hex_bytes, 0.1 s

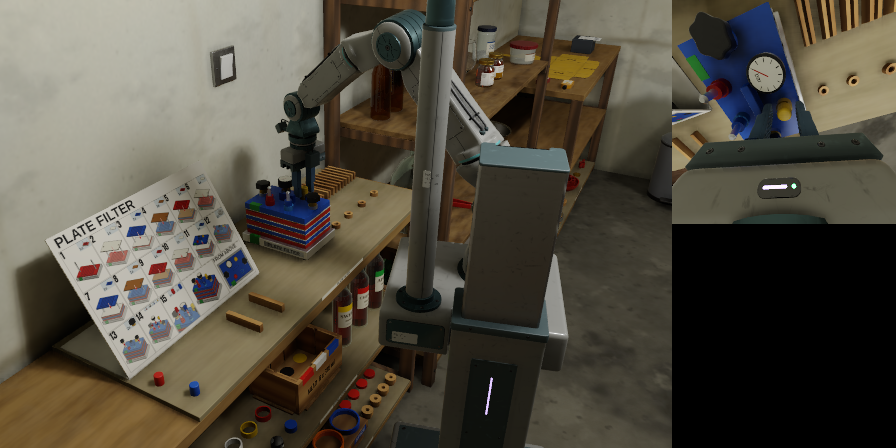R -82 681 1429, 0 100 1, 70 -1 72, 33. Base. Camera 833, 0 48 88, 100 0 0

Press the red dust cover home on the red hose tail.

8017FF7EC800800800B3F800800800
